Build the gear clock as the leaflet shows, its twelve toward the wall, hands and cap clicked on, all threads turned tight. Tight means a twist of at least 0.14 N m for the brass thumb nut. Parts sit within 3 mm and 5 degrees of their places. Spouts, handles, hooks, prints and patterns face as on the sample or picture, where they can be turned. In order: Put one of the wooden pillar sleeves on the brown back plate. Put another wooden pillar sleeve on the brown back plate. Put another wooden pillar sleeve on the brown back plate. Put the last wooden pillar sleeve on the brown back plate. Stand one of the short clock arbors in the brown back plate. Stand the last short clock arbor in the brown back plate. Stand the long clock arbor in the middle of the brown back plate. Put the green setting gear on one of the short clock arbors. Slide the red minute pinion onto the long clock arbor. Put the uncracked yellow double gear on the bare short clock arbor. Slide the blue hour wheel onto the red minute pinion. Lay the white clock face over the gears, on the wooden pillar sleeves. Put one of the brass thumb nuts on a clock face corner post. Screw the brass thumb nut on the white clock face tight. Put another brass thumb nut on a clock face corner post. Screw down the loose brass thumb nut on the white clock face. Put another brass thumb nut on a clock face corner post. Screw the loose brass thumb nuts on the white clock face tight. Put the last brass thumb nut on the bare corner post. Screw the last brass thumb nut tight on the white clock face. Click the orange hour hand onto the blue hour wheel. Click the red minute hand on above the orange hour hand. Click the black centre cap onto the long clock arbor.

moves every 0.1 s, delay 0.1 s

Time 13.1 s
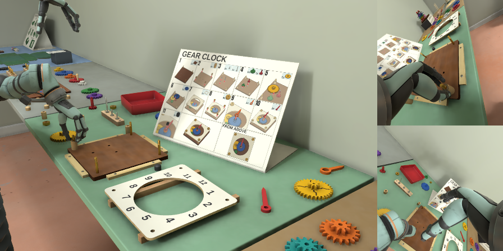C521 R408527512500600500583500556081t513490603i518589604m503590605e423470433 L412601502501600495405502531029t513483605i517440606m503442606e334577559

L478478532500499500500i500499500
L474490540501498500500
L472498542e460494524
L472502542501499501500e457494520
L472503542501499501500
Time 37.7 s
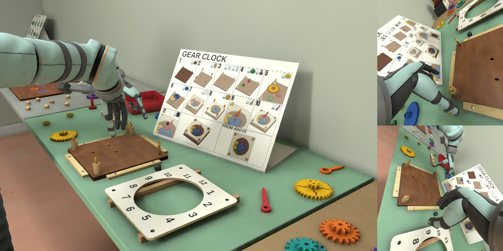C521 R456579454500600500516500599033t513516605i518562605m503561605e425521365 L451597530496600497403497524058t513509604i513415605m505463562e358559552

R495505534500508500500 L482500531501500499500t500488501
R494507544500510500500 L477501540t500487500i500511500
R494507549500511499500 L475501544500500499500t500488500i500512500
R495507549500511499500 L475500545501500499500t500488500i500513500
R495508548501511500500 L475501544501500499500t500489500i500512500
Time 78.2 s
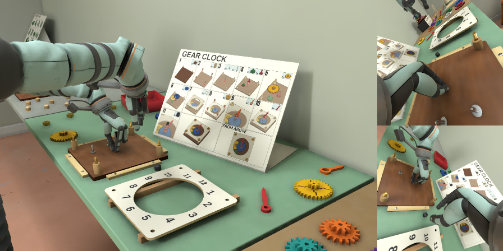C521 R468579460500600501515499599010t513524605i512555606m506536562e432526374 L445611494498600492408501539000t516467604i514459605m505463557e359568539

L500517502
L500515502t497498500
L499509502
L499502502
L499501502
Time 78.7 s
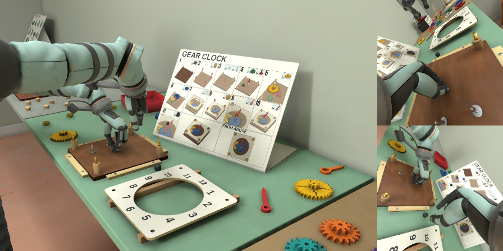C521 R468579460500600500515500599010t513524605i512555606m506536562e432526374 L445611494497600492408501539000t516468603i514458605m505463557e359568539

Li500504499
L498501502
hold
Lt498498500i501503499
L499500502t499499500i500501500
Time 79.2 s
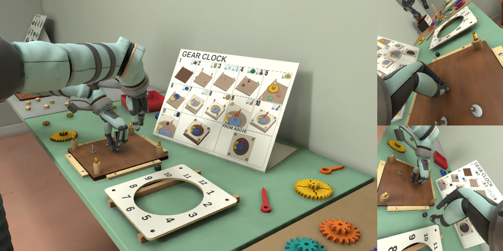C521 R469579460500600500515500599010t513524605i512555606m506536562e432526374 L445611495497600492408501539000t516468604i515459605m505463557e359568539

L499499502t500501500i500499500
L499499501i500499500
Lt500502500i500498500
Lt499503500i499496500
Lt498507500i498489500m500500501
Lt497513500i498479499m500500502
L498496501t497511500i498480498m500500504
L498485500t498505501i499490500m500501503
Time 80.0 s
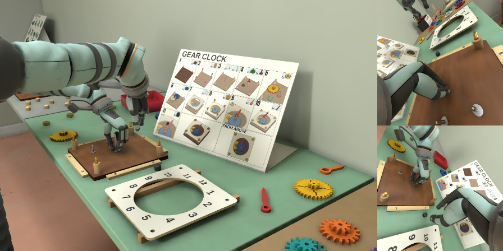C521 R469579460500600500515500599010t513524605i512555606m506536562e432525374 L445611495497600492408500539011t515478604i513447605m505463559e359568540

L498472500t499499500i500499501m500500502
L496461504t499498500m500500502
L492456510500501500500
L485460520501502500500
L479468531502502500500
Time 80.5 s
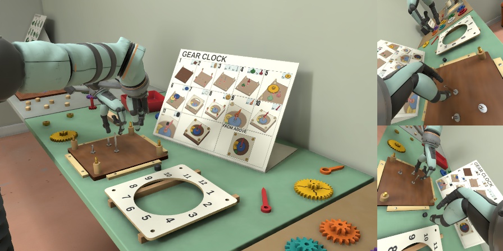C521 R469579460500600501515500599010t513524605i512555606m506536562e432525374 L444595497497600492408501540015t513480604i513441605m505464562e360563545

L476475536502503499500
L474479538502503499500
L473482539503503499500
L474485539503504499500
L477488535502504500500
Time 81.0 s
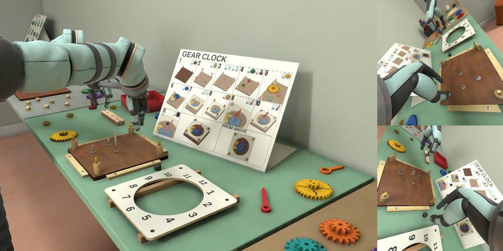C521 R469579461500600500515500599010t513524605i512555606m506536562e432525374 L429581518500600498411501545015t513480604i513442605m505464562e346559566

L480491530502503500500
L484496522
L489501515
L494502508
hold
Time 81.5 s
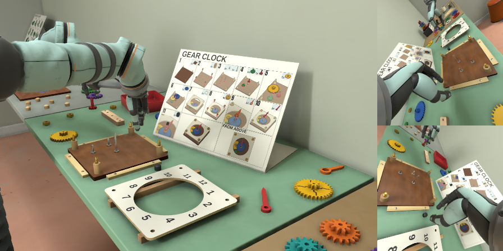C521 R469579460500600500515500599010t513524605i512555606m506536562e432526374 L421579531500600500412500548015t513480604i513442605m505464562e338558572

hold
hold
B502501503
B507505513
B514511527
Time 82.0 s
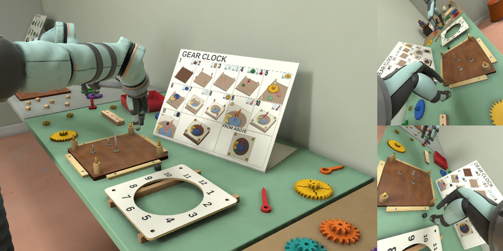C521 R469579463500600501513499599010t513524605i512555606m506536562e434526377 L420579533500600500411500546015t513480604i513442605m505464562e336557574

B521517541
B526522553
R499499504499500500500 B530526561
R498498501 B533529567
B535530570
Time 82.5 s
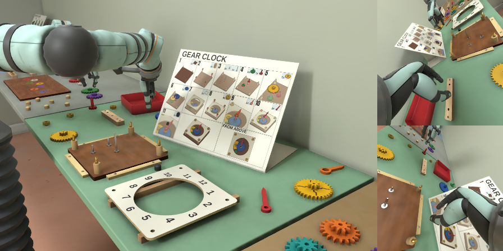C521 R469579514500600500492500600010t513524605i512555606m506536562e452526421 L406579572500600500404500527015t513480604i513442605m505464562e316558593

B535530571
B533528567
B530526561
B526522552
B520517541
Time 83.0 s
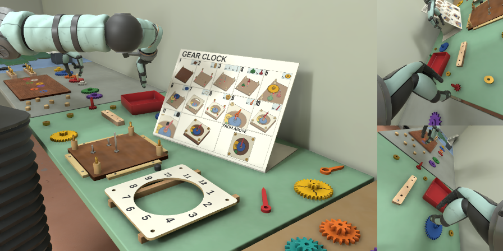C521 R455579570500600500468500595010t513524605i512555606m506536562e461525476 L380579611500600499400500502015t513480604i513442605m505464562e287557610

B514511527
B507505513
hold
hold
hold
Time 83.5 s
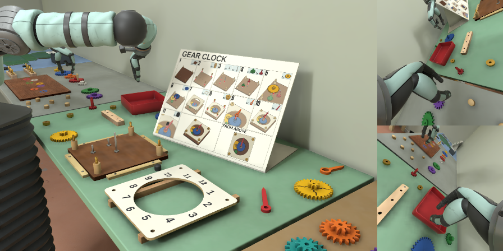C521 R450579581500600500463500593010t513524605i512555606m506536562e462525487 L374579618500600500400500497015t513480604i513442605m505464562e281557612

hold
hold
hold
hold
hold
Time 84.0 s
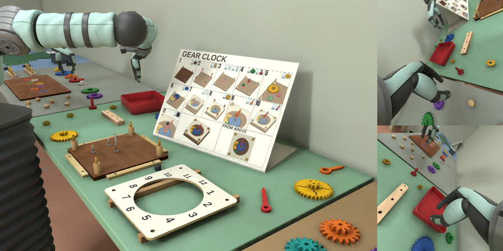C521 R450579581500600500463500593010t513524605i512555606m506536562e462526488 L374579618500600500400500497015t513480604i513442605m505464562e281558612

R509503505500505500500t500497500i500503500
R519509513500511500500t500495500i500505500
R524513518500514500500
R527515520500516499500i500502500
R529515520500517499500
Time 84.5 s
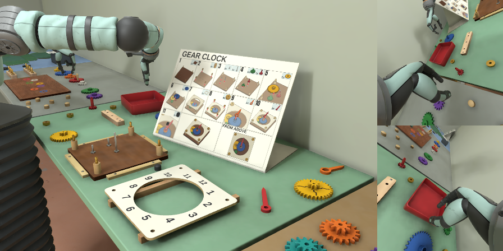C521 R461585588499600499482501598016t513519605i512560606m506536563e462530494 L374579618500600500400500497015t513480604i513442605m505464562e281557612

R529514519501517499500
R529514519501518499500
R529514520501518499500
R527514519500517499500
R524513517500517499500
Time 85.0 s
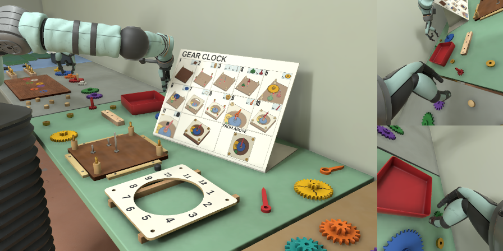C521 R477594600499600499515501599017t513519605i513560606m506536563e460537506 L374579618500600500400500497015t513480604i513442605m505464562e281557612

R520510514501517499500
R517509512501516499500
R517510512500512499500
R518511512500508499500
R514512509
